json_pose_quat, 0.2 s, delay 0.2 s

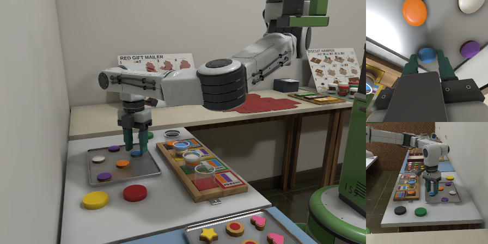R 791 -49 30, 0 0 -100, 81 -59 0, 43. Base. Camera 811 800 372, -19 -94 -30, -98 20 -1
{"arm": {"position": [0.791, -0.049, 0.030], "rotation": [0.001, -0.892, -0.452, -0.002], "gripper": 0.043}, "base": [0.000, 0.000, 0.000]}

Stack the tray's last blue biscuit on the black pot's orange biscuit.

{"arm": {"position": [0.791, -0.048, 0.022], "rotation": [0.001, -0.892, -0.453, -0.002], "gripper": 0.035}}
